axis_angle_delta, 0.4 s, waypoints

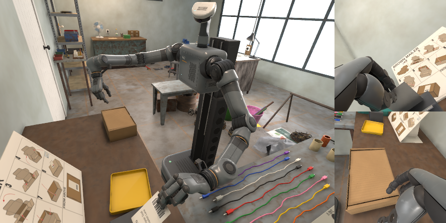R 612 -138 141, -42 -1 -91, 51 82 -25, 32, tips 17 13 123, 26 79 125, 6 44 75, -13 40 66. L 556 624 145, 82 8 -57, -57 -5 -82, 0, tips 17 -40 122, 24 -53 124, 6 -53 124, -14 -43 57. Base. Camera 687 891 614, -38 -78 -49, -91 41 4

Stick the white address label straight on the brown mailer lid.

right position: 0.0 0.0 0.0; gripper: 3.2; thumb: 0.0 0.1 0.0; index: 0.0 0.0 0.0; middle: 0.0 0.0 -0.1; ring: 0.0 0.0 0.0
left position: -1.0 -5.4 5.5; rotation: -0.01 0.95 -0.32 1.4; thumb: 0.1 -0.7 -0.3; index: -0.1 0.6 -0.2; middle: 0.0 0.4 -0.2; ring: 0.0 0.0 -0.1
base: 0.0 0.0 0.0
